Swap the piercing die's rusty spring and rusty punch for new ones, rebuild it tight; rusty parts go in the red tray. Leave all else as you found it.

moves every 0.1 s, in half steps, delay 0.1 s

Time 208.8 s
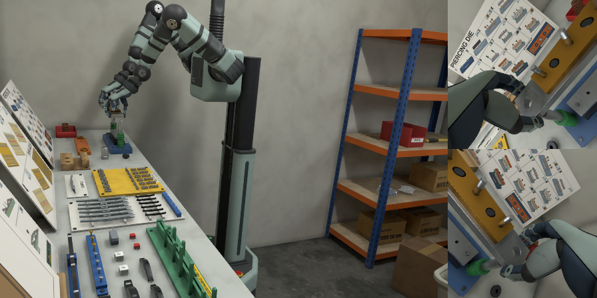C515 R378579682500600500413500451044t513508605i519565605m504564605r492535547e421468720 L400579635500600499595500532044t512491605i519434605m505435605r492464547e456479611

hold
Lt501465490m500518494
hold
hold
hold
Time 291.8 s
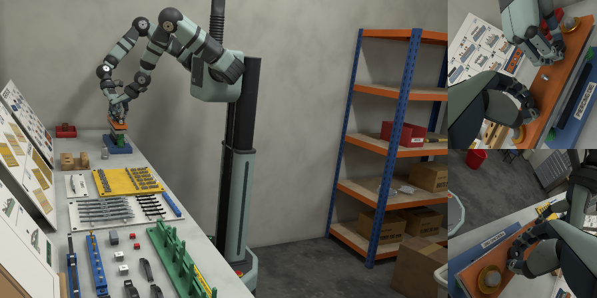C515 R386586671500600500560500420020t512521604i520553606m506554605r492536547e404487722 L396586647500600501600500501020t515478604i520446605m505445605r492464547e452483615

R503496501500514500500t505527490i497485494m499488494 L503498501500514500500
R502498499500514500500t505527490m499487494 L503498501500514500500t499473489e504508477
R502498499500512500500t506527490 L503498501500512500500
R502496499500512500500 L503498501500512500500
R502496499500514500500 L503498501501514502500
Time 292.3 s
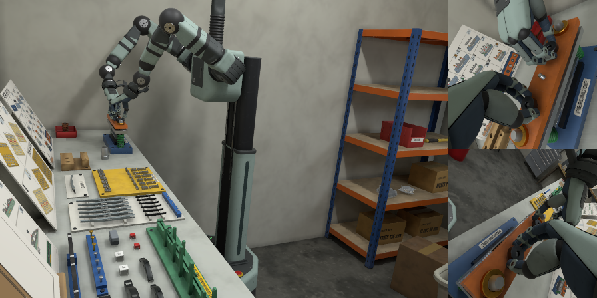C515 R386586671501600500551500414020t511521604i520553605m505554605r492536547e405486723 L397586647500600500600500491019t515478604i520446605m504446605r492464547e453484611

R500496500500514500500 L503498501501514502500
R502498499501514502500 L503498501500514500500
R503498501500498500500 L503498501500498500500t497474490i498513495
R503498501t507528489i497485494
hold
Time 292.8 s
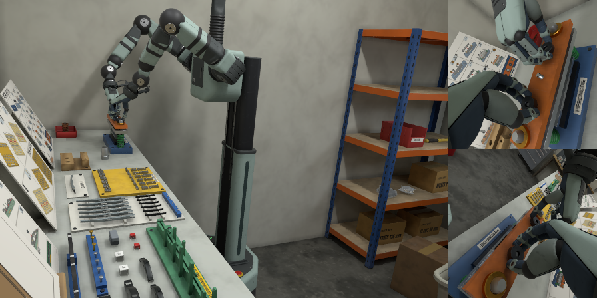C515 R386586671501600500546500411020t511521604i520553605m505554605r492536547e405485724 L397586647500600501599500485019t514478604i520446605m504446605r492464547e454484609

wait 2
Rt505520494i499489496m500491496 Lt498481494i498509497m500510496
Rt501506499i500497499m500497499 L502500499t499494499i499503499m500503499
R503500501t500499500i500501500m500501500 Lt500501500i500499500m500499500
hold
Ri499501500 Li500499500m500499500
Rt501500500m500501500 Lt499500500m500499500
Rt501497500i499503500m500503500 Lt499503500i500497500m500497500
